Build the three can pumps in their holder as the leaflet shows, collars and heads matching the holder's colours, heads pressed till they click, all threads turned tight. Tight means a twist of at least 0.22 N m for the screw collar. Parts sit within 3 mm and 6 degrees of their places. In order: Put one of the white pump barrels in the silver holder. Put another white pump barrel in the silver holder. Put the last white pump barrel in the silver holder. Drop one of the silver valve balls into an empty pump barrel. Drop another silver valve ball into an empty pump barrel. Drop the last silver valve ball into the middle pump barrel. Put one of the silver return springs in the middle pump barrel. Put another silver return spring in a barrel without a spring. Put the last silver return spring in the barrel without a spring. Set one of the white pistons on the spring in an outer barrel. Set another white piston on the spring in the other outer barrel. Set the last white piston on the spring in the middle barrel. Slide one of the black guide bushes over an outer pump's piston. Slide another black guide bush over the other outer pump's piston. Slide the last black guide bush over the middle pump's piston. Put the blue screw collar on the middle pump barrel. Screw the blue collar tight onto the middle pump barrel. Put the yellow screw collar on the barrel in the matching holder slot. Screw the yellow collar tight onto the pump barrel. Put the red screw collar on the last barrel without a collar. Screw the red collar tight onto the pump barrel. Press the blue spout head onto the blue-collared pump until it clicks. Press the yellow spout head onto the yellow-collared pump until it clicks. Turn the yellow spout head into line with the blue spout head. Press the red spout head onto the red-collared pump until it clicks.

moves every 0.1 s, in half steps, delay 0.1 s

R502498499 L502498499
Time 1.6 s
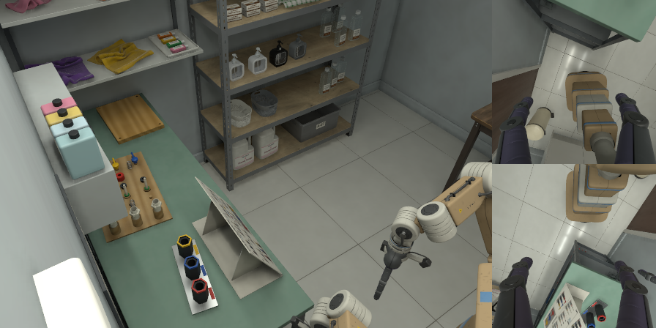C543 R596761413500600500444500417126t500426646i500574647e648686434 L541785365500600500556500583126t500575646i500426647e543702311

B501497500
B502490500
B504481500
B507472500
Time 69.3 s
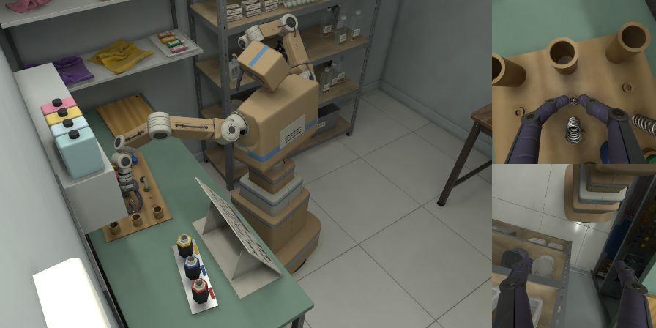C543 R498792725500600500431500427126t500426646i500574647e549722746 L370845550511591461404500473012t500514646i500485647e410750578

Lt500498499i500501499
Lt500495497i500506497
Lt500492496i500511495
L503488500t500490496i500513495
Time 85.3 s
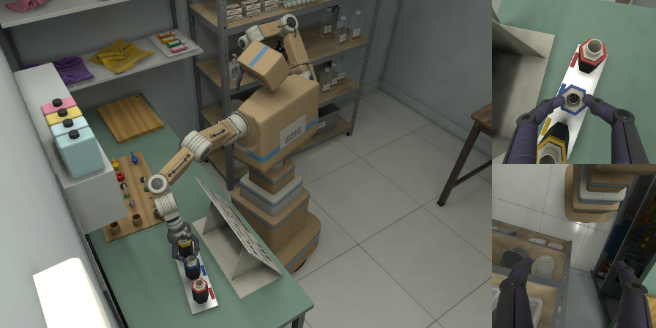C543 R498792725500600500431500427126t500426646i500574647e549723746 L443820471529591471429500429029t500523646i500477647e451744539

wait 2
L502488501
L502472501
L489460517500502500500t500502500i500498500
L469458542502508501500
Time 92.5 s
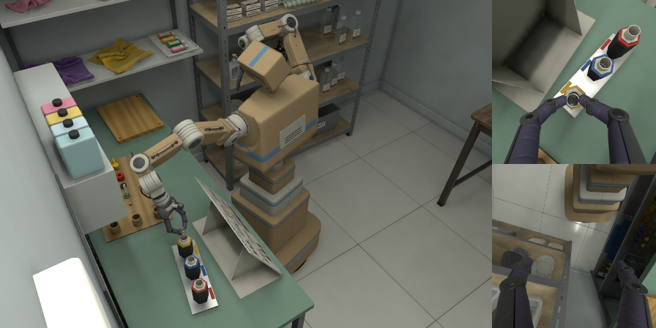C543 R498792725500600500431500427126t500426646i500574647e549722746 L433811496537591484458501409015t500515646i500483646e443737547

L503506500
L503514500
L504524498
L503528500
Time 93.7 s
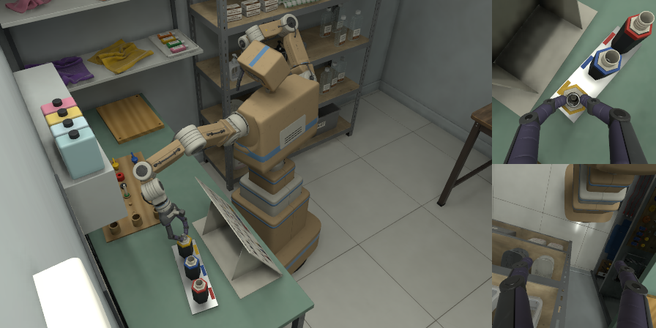C543 R498792725500600500431500427126t500426646i500574647e549722746 L433820496537591483458500409019t500517646i500481647e445741544

hold
Li500498500
hold
Li500501500
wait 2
L499480504502502501500
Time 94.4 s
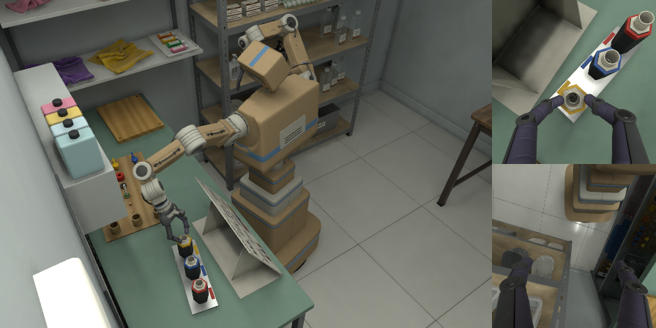C543 R498792725500600500431500427126t500426646i500574647e549722746 L433820496537591483458500409030t500524646i500477647e445741544

L491466508503510503500t500502500i500498500e494472521
L466470524509528508500e498458532
L439486543516550513500
L414502559517568517500
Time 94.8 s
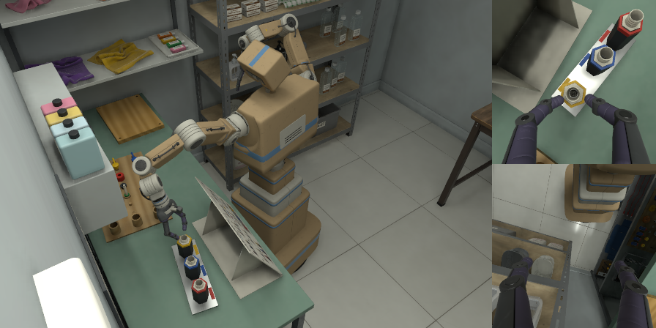C543 R498792725500600500431500427126t500426646i500574647e549722746 L430816498533593482450501414033t500525646i500476647e445735547

L400510566516580518500
L391514571512586520500e514494499
L390514573509590520500
L391514571504588521500
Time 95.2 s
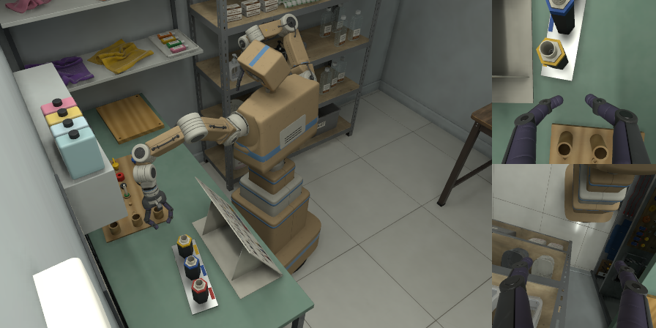C543 R498792725500600500431500427126t500426646i500574647e549722746 L412817509515597480416502446034t500526646i500475647e448731549

L391516571498590519500
L390516573492590519500
L391516571486586520500
L389516570481586521500
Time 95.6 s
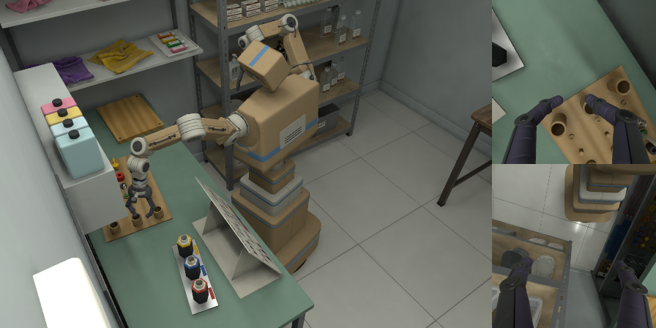C543 R498792725500600500431500427126t500426646i500574647e549722746 L385822526487597479402490514034t500526646i500475647e445732550

L392516570474584520500
L391516571468584520500
L396516568466578519500
L407516561466568516500
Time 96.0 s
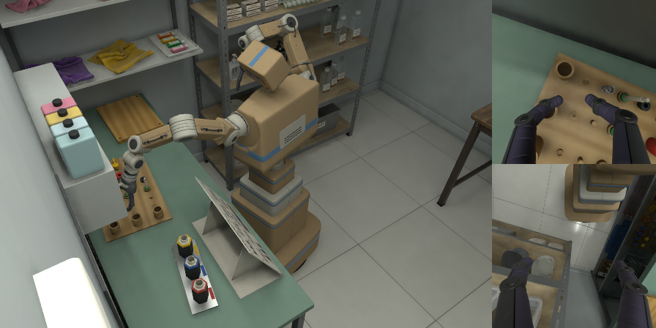C543 R498792725500600500431500427126t500426646i500574647e549722746 L362825540463590478429487569034t500526646i500475647e437734554

L427514546470552515500
L455516528481534511500
L479518514489518507500
L495512503
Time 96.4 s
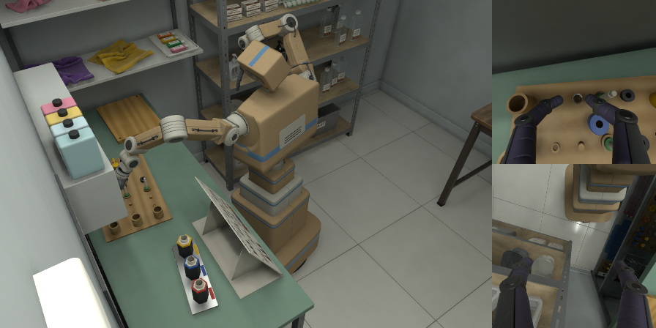C543 R498792725500600500431500427126t500426646i500574647e549722746 L345829551447582479462499592034t500526646i500475647e428739558

hold
hold
hold
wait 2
L501496498
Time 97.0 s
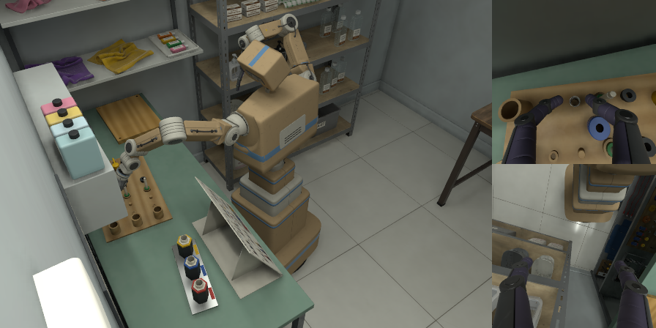C543 R498792725500600500431500427126t500426646i500574647e549722746 L344831551445581479464500593034t500526646i500475647e427741558

hold
hold
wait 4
L503506500
L502524501
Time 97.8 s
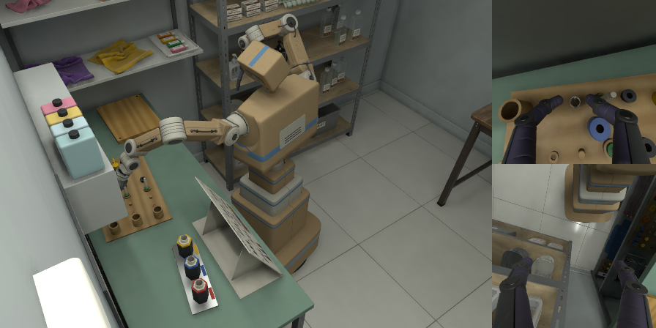C543 R498792725500600500431500427126t500426646i500574647e549722746 L344831551445581479464500593034t500526646i500475647e427741558

L502534501t500494500i500505500
L502532501
L503522503t500494500i500505500
L504508501t500494500i500505500
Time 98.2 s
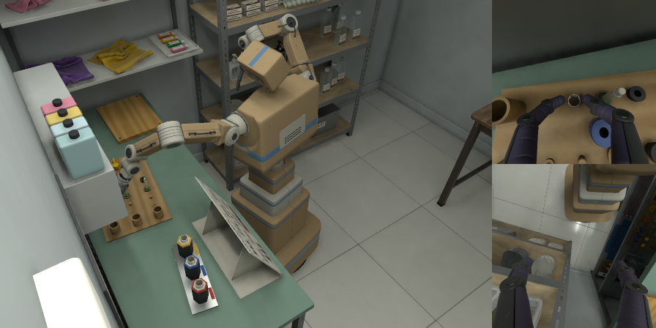C543 R498792725500600500431500427126t500426646i500574647e549722746 L344839551445581479464500593025t500521646i500479647e425745557

L504500501t500494500i500505500
Lt500494500i500505500
Lt500497498i500504498
Lt500493497i500511496
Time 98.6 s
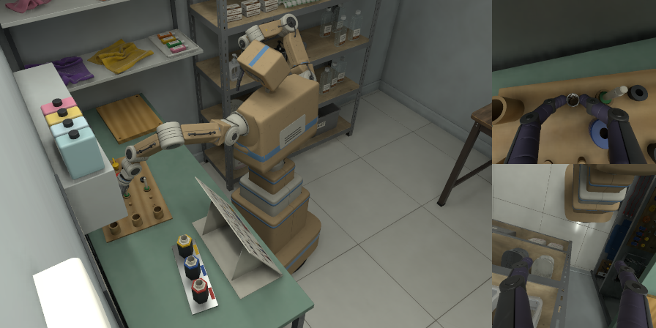C543 R498792725500600500431500427126t500426646i500574647e549722746 L344839552445581479464500593018t500516647i500481647e424746557

Lt500489495i500516493
L503486500i500516493
L503470500502500501500t500488495i500516494
L513452490503496500500
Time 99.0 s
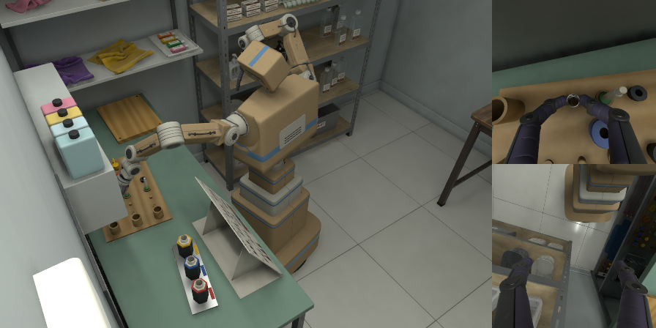C543 R498792725500600500431500427126t500426646i500574647e549722746 L344838552445581479464500593016t500515646i500483646e425746557

L531442471505488497500
L553446450508480493500
L572460433509474492500
L580476423508468491500
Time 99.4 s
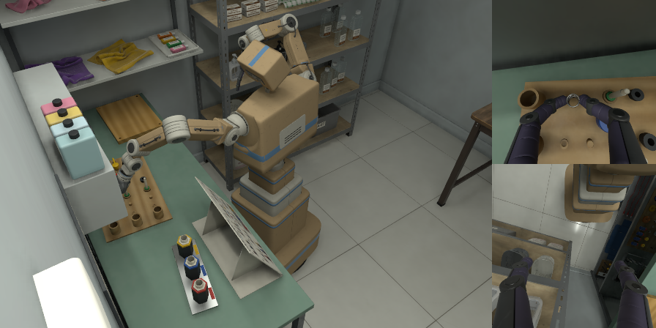C543 R498792725500600500431500427126t500426646i500574647e549722746 L351828544449583477455497589015t500515646i500483646e431738556

L584480419508466491500
L585480420508466491500
L585478420506464492500
L585480420505464491500
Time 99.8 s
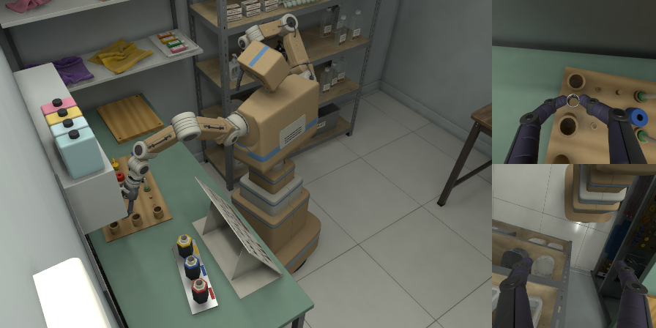C543 R498792725500600500431500427126t500426646i500574647e549722746 L369825527461587471435495576015t500515646i500483646e442732553

L584480421503464493500
L584480421502464494500
L584480421501466493500
L584480421501466493500
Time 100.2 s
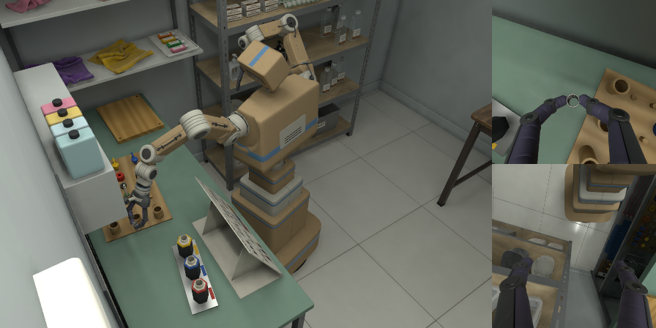C543 R498792725500600500431500427126t500426646i500574647e549722746 L386821511473590465418497556015t500515646i500483646e450729551

L583480420499464494500
L584480421498464496500
L587480418495464496500
L583480423495464496500
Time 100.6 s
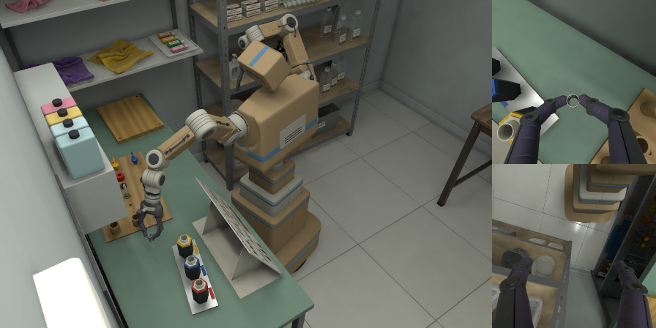C543 R498792725500600500431500427126t500426646i500574647e549722746 L404818494486590460406500534015t500515646i500483646e456728549

L584480421494464498500
L585480420493464497500
L583480420491466498500
L583482420490464500500
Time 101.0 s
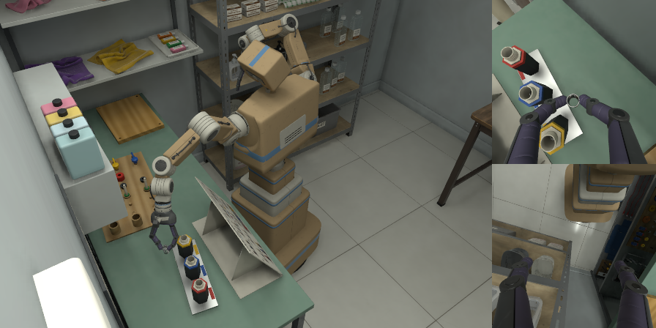C543 R498792725500600500431500427126t500426646i500574647e549722746 L421814477499589454400503509015t500515646i500483646e458729547

L584482421490466500500
L583482423488466498500
L583480423487466500500
L578482426486468501500
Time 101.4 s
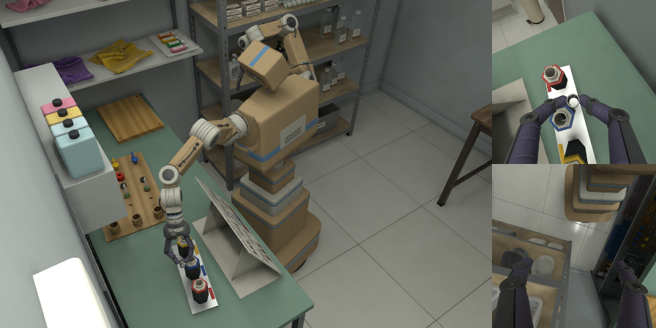C543 R498792725500600500431500427126t500426646i500574647e549722746 L439811460511586449401503484015t500515646i500483646e459733543

L570486436487474500500
L551496453490480500500
L530508473493488499500
L513514490
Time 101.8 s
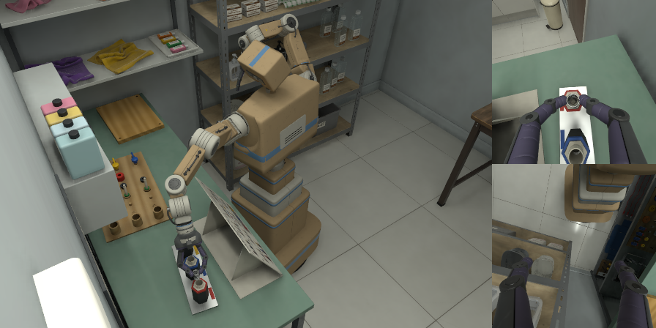C543 R498792725500600500431500427126t500426646i500574647e549722746 L451810448520582446406500466015t500515646i500483646e458740539

hold
L503500500
hold
hold
hold
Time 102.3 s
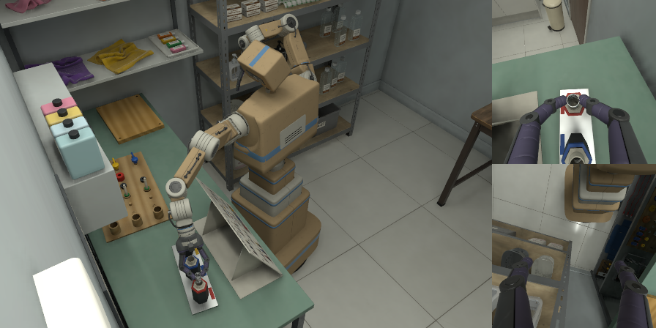C543 R498792725500600500431500427126t500426646i500574647e549722746 L452811447520581445406500466015t500515646i500483646e458742538

L503502500
L503510500499500502500
L502522501
L502534501
L502536501
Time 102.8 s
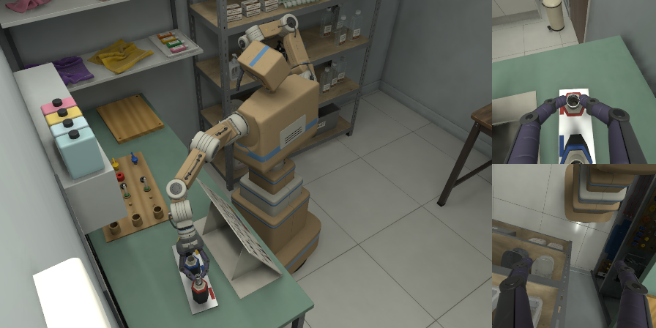C543 R498792725500600500431500427126t500426646i500574647e549722746 L452814447520581445406500466015t500515646i500483646e459743537

L503528500
L503514500t500494498i500509497
Lt500499500i500501500
L502498501t500502500i500498500
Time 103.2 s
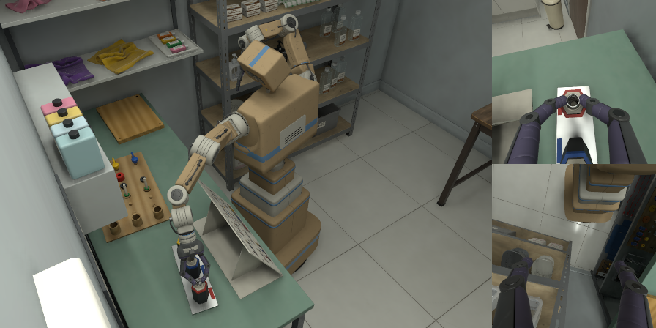C543 R498792725500600500431500427126t500426646i500574647e549722746 L452820447520581445406500466016t500515646i500483646e459746536

Lt500504500i500496500
Lt500507500i500495500
Lt500506500i500495500
Li500498500
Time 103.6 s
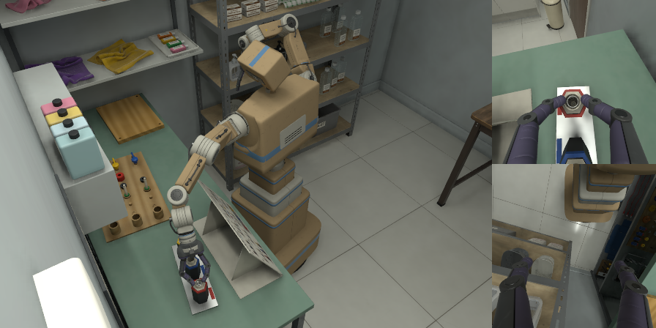C543 R498792725500600500431500427126t500426646i500574647e549722746 L452820447520581445406500466025t500520646i500479647e459746536

hold
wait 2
L503488503
L503472503
L494458521502498501500t500497499i500503499
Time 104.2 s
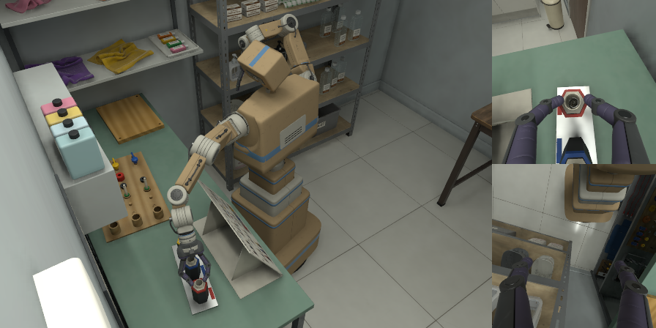C543 R498792725500600500431500427126t500426646i500574647e549722746 L452820447520581445406500466030t500524646i500476647e459745536

L478450549503498503500t500494498i500508498
L461462577507498503500t500498499i500503499
L452482595509496505500t500495499i500507498
L448500602509496505500t500500501i500500501
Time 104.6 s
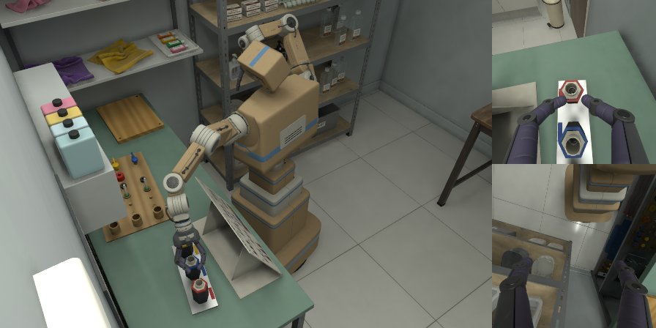C543 R498792725500600500431500427126t500426646i500574647e549722746 L447811456519582447406499465021t500520645i500481645e459736541

L447506604509496505500t500496499i500506499
L447506607509496505500t500503501i500496502
L447504607512496504500
L447504604512496504500
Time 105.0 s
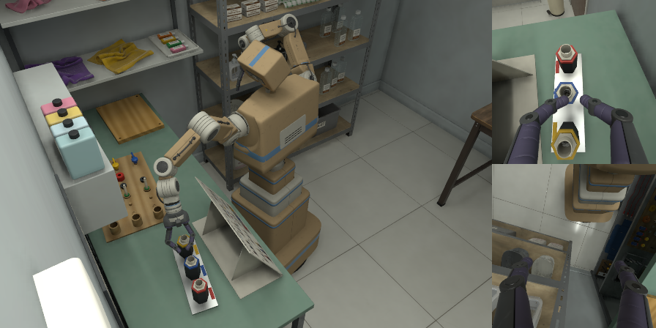C543 R498792725500600500431500427126t500426646i500574647e548722746 L435812478518585451407498462016t500518645i500484645e458728548

L446506605512494504500
L447506604509494505500
L449506605509496505500
L449506605512496504500
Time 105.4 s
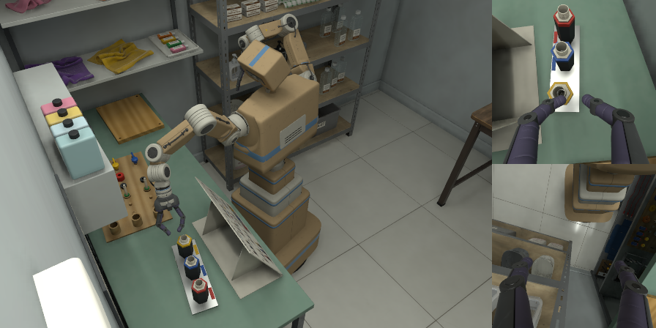C543 R498792725500600500431500427126t500426646i500574647e548722746 L424814500517589457409498459024t500521646i500480647e455724553

L446506605512496504500
L447506604510496503500
L446506605510494503500
L447504604511494506500
